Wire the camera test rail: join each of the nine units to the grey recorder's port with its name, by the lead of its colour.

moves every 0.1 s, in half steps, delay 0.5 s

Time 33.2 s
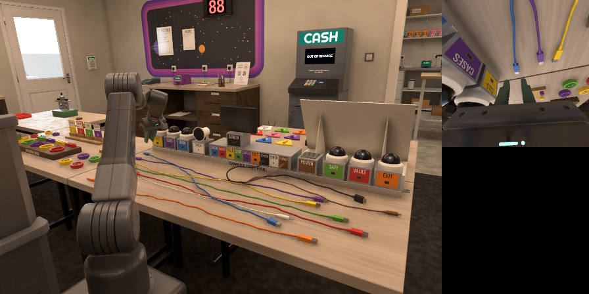C517 R408597598462587532435500424023e425524488

hold
hold
hold
hold
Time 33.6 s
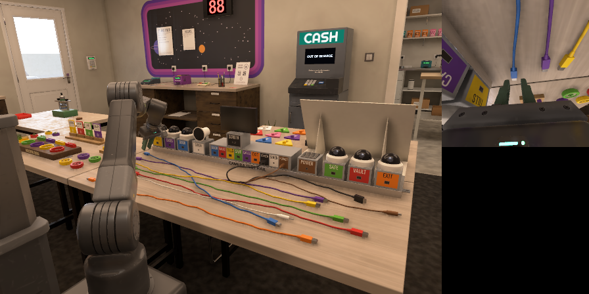C517 R406605599460587530440500420023e424529491

R501496496
hold
hold
R501498496
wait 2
R499508502500506500500
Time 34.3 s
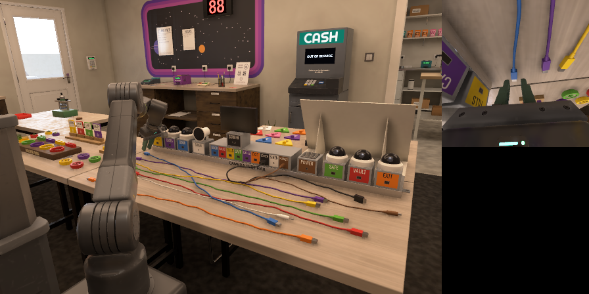C517 R406605599460587530440500420023e424529491

R499520504500512500500
R499526504500510500500
R500522500
R501516498
R501508498
R501502498
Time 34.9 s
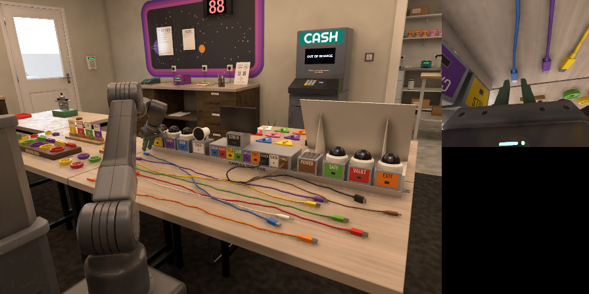C517 R406607599461587531436500423023e424529491

hold
R501498498500500500477
hold
hold
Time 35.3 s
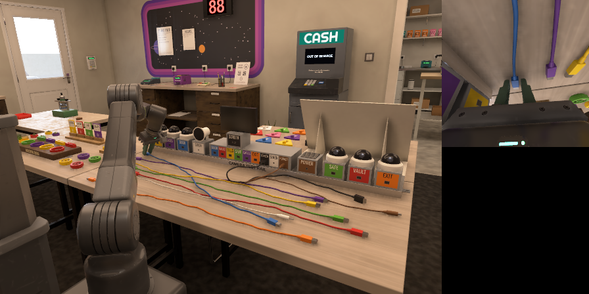C517 R406611600462587532435500424023e423530492

hold
hold
hold
R501490496
R501482496
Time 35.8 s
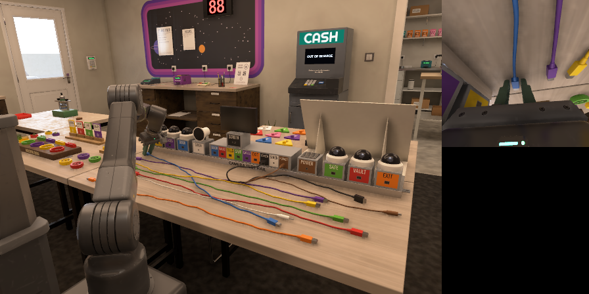C517 R406611600462587532435499424014e423531492

R501468496500502500500
R506456493500506500500
R514446487502518501500
R525446480502532501500
R534452470500546500500
